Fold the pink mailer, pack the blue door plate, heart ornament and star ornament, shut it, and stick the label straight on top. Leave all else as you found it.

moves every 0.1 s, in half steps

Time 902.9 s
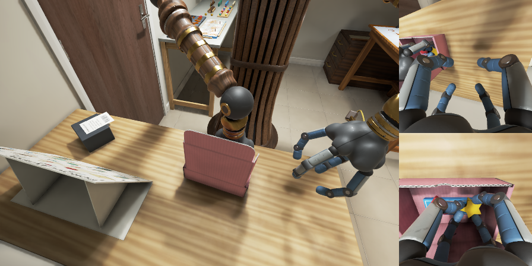C547 R527640339505600498542496409036t500483678i535499678m499538678r479501678e475524422 L578610318463593503587533535082t500551679i551500678m500449678r449500679e681542387

Rt500481500i511500500m501511500r485499500
Rt500480501i512501500m501512500r484499501
Ri507501500m501507500
Ri502500501m500503501r494500501
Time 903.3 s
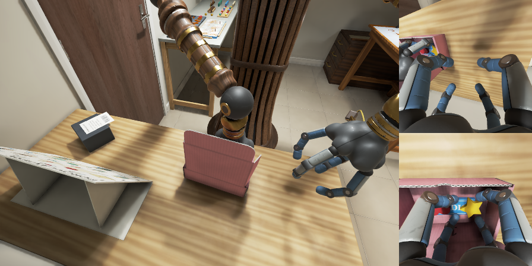C547 R527640339505600498542496409066t500464679i546500678m500549678r464500678e475524422 L578610318463593503587533535082t500551679i551500678m500449678r449500679e681542387

Rt500497500i498500500
Rt500499500i496500500
Ri496500500m500499500r499500500
Ri495500500m500497500
Ri495500500m500496499r498500500
Rm500495500r499500500
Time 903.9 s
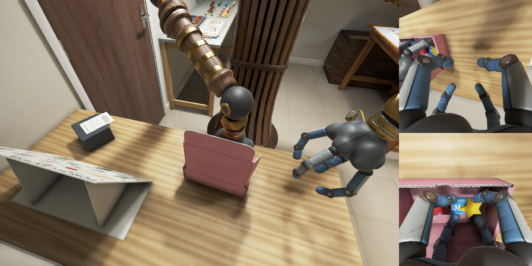C547 R527640339505600498542496409068t500461679i541500679m500548679r462500679e475524422 L578610318463593503587533535082t500551679i551500678m500449678r449500679e681542387

Ri498500500m500495500
Rm500495500
Rm500495500
Rm500496500
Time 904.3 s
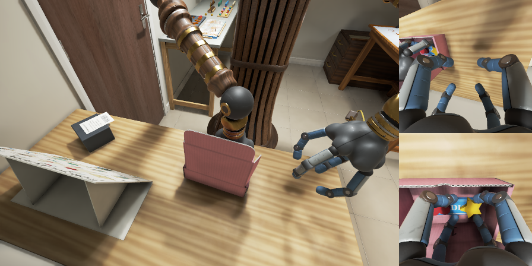C547 R527640339505600498542496409061t500461679i539500679m500542679r461500678e475524422 L578610318463593503587533535082t500551679i551500678m500449678r449500679e681542387

Rm500497500
hold
R499486503
R497472504 L498496501498502501500t500497500i498500500m500502500r503500500
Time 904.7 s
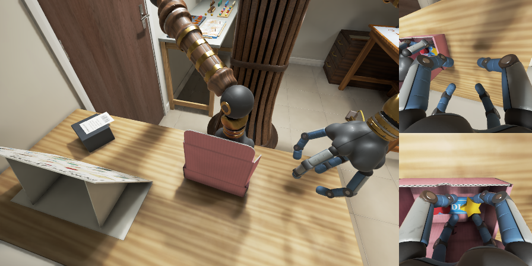C547 R527640339505600498542496409058t500461679i539500679m500539679r461500678e474524422 L578610318463593503587533535082t500551679i551500678m500449678r449500679e681542387

R488452508 L492494497496508506500t500492500i492500500m500507500r508500500
R481436516501500502500 L483494493495514512500t500488500i489500500m500511500r512500500
R482430531503500505500e479452508 L470490486492518515500t500489500i489500500m500511500r511500500
R486436548504500507500t500502500i498500500m500498500r502500500e479444511 L460488478491522518500t500495500i496500500m500504500r505500500
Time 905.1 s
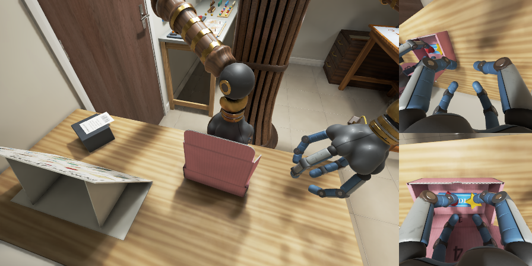C547 R524626344502600498542497409058t500461679i539500679m500539679r461500678e469515425 L573609315455589504587543523059t500538679i540500679m500460679r461500679e679545387

R473462570t500504498i495500498m500494498r505500498e456458529 L455486473490524521500t500497500i496500500m500504500r504500500
R452486587500498500500t500502500i498500500m500498500r501500500e430474551 L451484471490524521500t500498499i497500499m500503499r504500499
R434488592494492492500t500504499i495500498m500495498r505500499e405482578 L445482467490524521500t500493497i490500496m500510496r511500496
R427478586488486486500t500508497i489500496m500489496r511500496e396482596 L443482468489522519500t500500501i500499500m500499500r501500500
